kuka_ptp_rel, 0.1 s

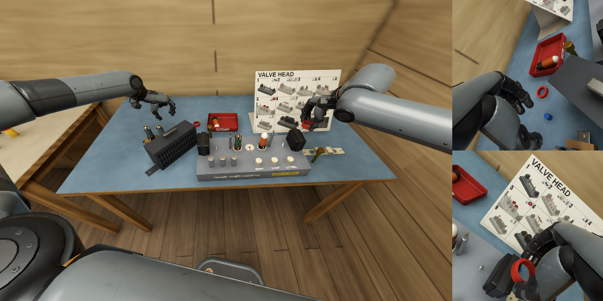R joints 75 79 -72 115 69 -56 47, 626 -205 1000, 1 -1 -100, 97 25 0, 33, tips 16 21 123, 26 71 125, 6 70 125, -14 43 56. L joints 76 88 -84 92 112 -37 -28, 648 398 941, 12 8 -99, -79 61 -5, 40, tips 16 -19 124, 26 -75 124, 6 -75 124, -13 -40 67. Torso joints 605. Camera 127 15 1357, 65 12 -75, 19 -98 0

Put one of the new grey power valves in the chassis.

R: PTP_REL {A1 -0.04, A2 -0.02, A3 -0.02, A4 -0.05, A5 -0.01, A6 0.06, A7 -0.03}
R: GRIP(18.6)
L: PTP_REL {A1 0.74, A2 2.04, A3 -1.51, A4 -0.66, A5 2.76, A6 -0.90, A7 -0.57}
L: GRIP(39.9)
